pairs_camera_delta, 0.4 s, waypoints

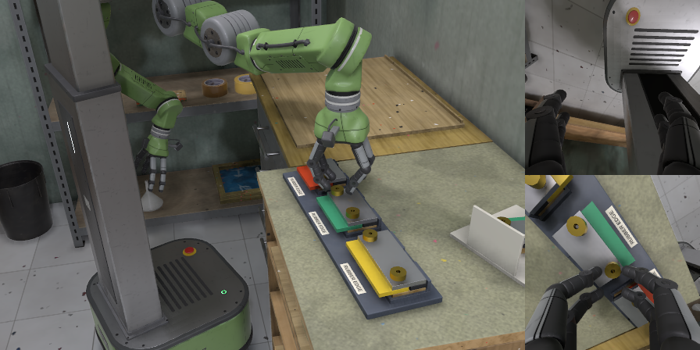R 144 10 1038, 5 86 50, -93 -15 34, 27, tips 18 -22 147, 18 21 147, -18 21 146, -18 -21 146. L -376 11 1834, -31 91 27, 53 41 -75, 126, tips 18 74 147, 18 -74 147, -18 -74 147, -18 74 147. Base. Camera 1465, -5 -86 -50

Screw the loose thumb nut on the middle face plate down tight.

R: position x=-15 y=+2 z=+0 rotation rx=-2.6 ry=-45.1 rz=-26.3 grip=-1 thumb thumb_x=+0 thumb_y=+0 thumb_z=+0 index index_x=+0 index_y=-1 index_z=+0 middle middle_x=+0 middle_y=-1 middle_z=+0 ring ring_x=+0 ring_y=+1 ring_z=+0 | L: position x=+0 y=+0 z=+0 | base forward=+0 left=+0 turn_left=+0.0
